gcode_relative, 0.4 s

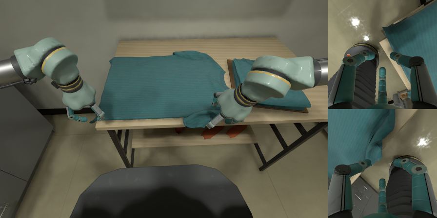R 416 -204 106, 29 13 -95, -94 -17 -31, 60, tips 0 -38 147, 33 19 147, -33 19 147. L 458 232 93, 8 0 -100, 100 0 8, 42, tips 0 29 147, 25 -15 147, -25 -14 147. Base. Head -3 50. Camera 102 -4 538, 64 -3 -77, -5 -100 0

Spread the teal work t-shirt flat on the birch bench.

T1 G91 G1 X10.2 Y5.5 Z-24.7 A2.8 B-7.0 C5.9 S59.9
T2 G91 G1 X17.0 Y3.8 Z-19.9 A0.0 B0.0 C0.0 S41.5
